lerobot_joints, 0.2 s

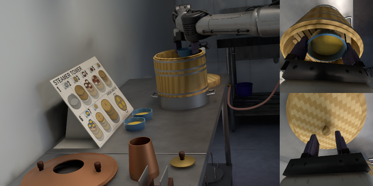R joints 65 61 -74 81 79 -82 -54, 545 -475 90, 0 0 -100, -95 30 0, 44. L joints 87 -18 -83 54 83 -95 137, 515 -211 233, 0 1 -100, -91 42 0, 87. Torso joints 296. Base. Camera 26 1503 557, 39 -88 -27, -92 -36 -13
{"right_j1.pos": 65.2, "right_j2.pos": 61.2, "right_j3.pos": -74.5, "right_j4.pos": 80.7, "right_j5.pos": 79.3, "right_j6.pos": -81.9, "right_j7.pos": -54.0, "right_grip.pos": 47, "left_j1.pos": 87.2, "left_j2.pos": -18.5, "left_j3.pos": -82.7, "left_j4.pos": 53.9, "left_j5.pos": 82.9, "left_j6.pos": -95.4, "left_j7.pos": 137.0, "left_grip.pos": 93, "t1.pos": 296.2, "forward.pos": 0.0, "left.pos": 0.0, "turn_left.pos": 0.0}

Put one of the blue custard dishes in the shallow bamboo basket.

{"right_j1.pos": 65.2, "right_j2.pos": 61.2, "right_j3.pos": -74.5, "right_j4.pos": 80.7, "right_j5.pos": 79.3, "right_j6.pos": -81.8, "right_j7.pos": -54.0, "right_grip.pos": 47, "left_j1.pos": 85.1, "left_j2.pos": -18.4, "left_j3.pos": -83.7, "left_j4.pos": 53.9, "left_j5.pos": 81.5, "left_j6.pos": -93.9, "left_j7.pos": 136.8, "left_grip.pos": 79, "t1.pos": 296.3, "forward.pos": 0.0, "left.pos": -0.1, "turn_left.pos": 0.0}
